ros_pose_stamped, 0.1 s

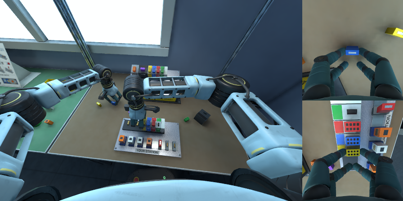R 363 34 94, -3 -1 -100, -98 19 3, 27, tips 19 -20 130, 19 23 131, -19 8 126, -19 -8 126. L 564 206 24, -1 0 -100, 39 92 0, 24, tips 19 19 132, 19 -21 132, -19 -18 131, -19 18 131. Base. Camera 130 -4 550, 62 -5 -78, -7 -100 0
right_pose: {position: {x: 0.3632, y: 0.0338, z: 0.0939}, orientation: {x: 0.638, y: -0.770, z: -0.007, w: 0.014}}
right_gripper: {position: 0.0267}
right_thumb: {thumb_x: 0.0186, thumb_y: -0.0203, thumb_z: 0.1302}
right_index: {index_x: 0.0186, index_y: 0.0226, index_z: 0.1314}
right_middle: {middle_x: -0.0186, middle_y: 0.0076, middle_z: 0.1265}
right_ring: {ring_x: -0.0186, ring_y: -0.0075, ring_z: 0.1263}
left_pose: {position: {x: 0.5644, y: 0.2064, z: 0.0238}, orientation: {x: -0.196, y: -0.981, z: 0.000, w: 0.003}}
left_gripper: {position: 0.0243}
left_thumb: {thumb_x: 0.0189, thumb_y: 0.0194, thumb_z: 0.1318}
left_index: {index_x: 0.0186, index_y: -0.0211, index_z: 0.1320}
left_middle: {middle_x: -0.0186, middle_y: -0.0180, middle_z: 0.1313}
left_ring: {ring_x: -0.0186, ring_y: 0.0180, ring_z: 0.1309}
base: {forward: 0.0000, left: 0.0000, turn_left: 0.000}

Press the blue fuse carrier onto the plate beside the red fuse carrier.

right_pose: {position: {x: 0.3634, y: 0.0301, z: 0.1067}, orientation: {x: 0.644, y: -0.765, z: -0.007, w: 0.014}}
right_gripper: {position: 0.0590}
right_thumb: {thumb_x: 0.0186, thumb_y: -0.0419, thumb_z: 0.1302}
right_index: {index_x: 0.0186, index_y: 0.0421, index_z: 0.1304}
right_middle: {middle_x: -0.0186, middle_y: 0.0347, middle_z: 0.1300}
right_ring: {ring_x: -0.0186, ring_y: -0.0346, ring_z: 0.1297}
left_pose: {position: {x: 0.5634, y: 0.2062, z: 0.0269}, orientation: {x: -0.196, y: -0.981, z: 0.000, w: 0.003}}
left_gripper: {position: 0.0079}
left_thumb: {thumb_x: 0.0189, thumb_y: 0.0060, thumb_z: 0.1252}
left_index: {index_x: 0.0186, index_y: 0.0013, index_z: 0.1214}
left_middle: {middle_x: -0.0186, middle_y: 0.0008, middle_z: 0.1222}
left_ring: {ring_x: -0.0186, ring_y: -0.0003, ring_z: 0.1219}
base: {forward: 0.0001, left: 0.0001, turn_left: 0.000}
